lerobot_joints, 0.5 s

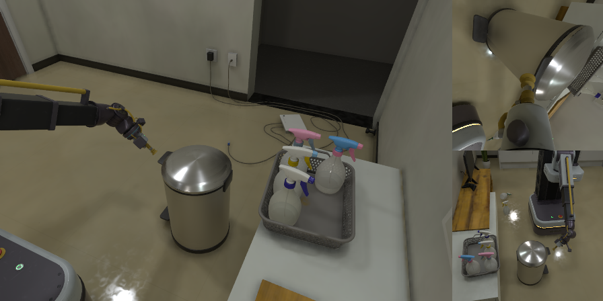R joints 7 61 119 118 -47 -56 161, 698 -196 363, 14 -63 -77, 57 -58 58, 40. Torso joints 361. Camera 21 -761 1051, 72 30 -62, 39 -92 2
{"j1.pos": 7.0, "j2.pos": 60.8, "j3.pos": 119.3, "j4.pos": 117.5, "j5.pos": -46.9, "j6.pos": -55.7, "j7.pos": 161.0, "grip.pos": 100, "t1.pos": 360.7}

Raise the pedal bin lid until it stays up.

{"j1.pos": 9.5, "j2.pos": 59.0, "j3.pos": 129.7, "j4.pos": 128.0, "j5.pos": -48.1, "j6.pos": -52.5, "j7.pos": 160.4, "grip.pos": 100, "t1.pos": 360.8}
